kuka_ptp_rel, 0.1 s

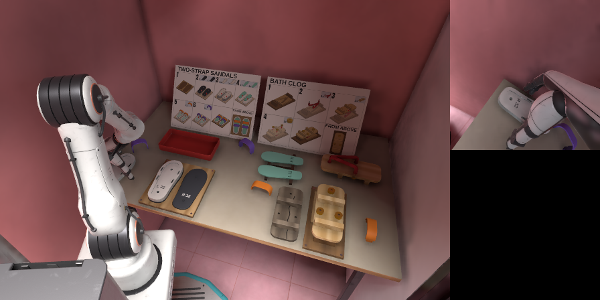R joints -5 9 131 51 44 -124, 481 169 45, 0 1 -100, 39 92 1, 132, tips 22 -10 177, 34 143 178, 9 142 178, -14 57 93, -30 56 84. Torso joints 460. Base. Camera -343 -293 902, 73 0 -68, -3 -100 -4

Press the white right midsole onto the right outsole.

PTP_REL {A1 0.00, A2 0.81, A3 0.07, A4 1.18, A5 -0.45, A6 -1.19}
